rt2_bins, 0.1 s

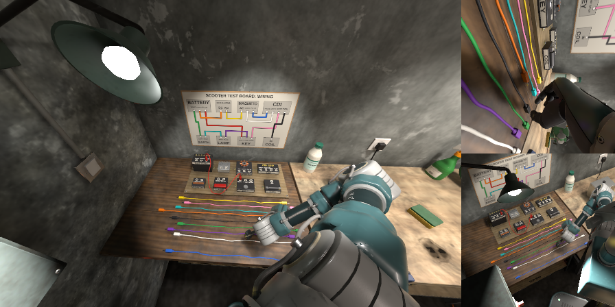R 203 -455 34, -47 -55 -69, 75 -66 1, 7, tips 15 31 124, 16 62 125, 6 44 75, -10 40 66, -21 39 60. Base. Camera 116 -59 717, 58 -47 -66, -63 -77 0

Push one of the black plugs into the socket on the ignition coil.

0 128 128 128 128 128 128 239 128 128 128 128 128 128 128 128 128 128 128 128 128 128 128 128 128 128
